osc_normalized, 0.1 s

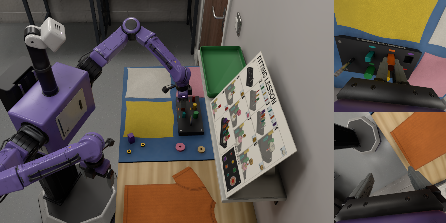R 390 -230 251, -1 0 -100, 100 0 -1, 94. L 497 412 68, 9 4 -99, -43 90 0, 18. Base. Camera 851 -734 1367, -24 61 -75, 93 38 2

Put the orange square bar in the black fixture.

[0.000, 0.000, 0.000, 0.000, 0.000, 0.000, -1.00, 0.000, 0.000, -0.012, 0.000, 0.000, 0.000, 1.00, 0.000, 0.000, 0.000]
